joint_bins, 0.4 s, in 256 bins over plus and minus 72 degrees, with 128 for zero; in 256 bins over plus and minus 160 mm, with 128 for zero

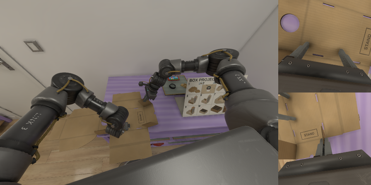R joints 87 37 -105 106 -54 -2 74, 502 -165 107, 5 35 -93, 99 -12 0, 3. L joints 83 -7 -127 117 -72 -42 30, 384 41 18, 38 -4 -92, -12 -99 0, 99. Torso joints 779. Base. Head -15 50. Camera 121 -21 671, 62 -17 -76, -26 -97 0

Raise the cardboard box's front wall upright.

133 95 121 111 108 126 147 0 128 128 128 128 128 128 128 231 128 128 128 128 128 128
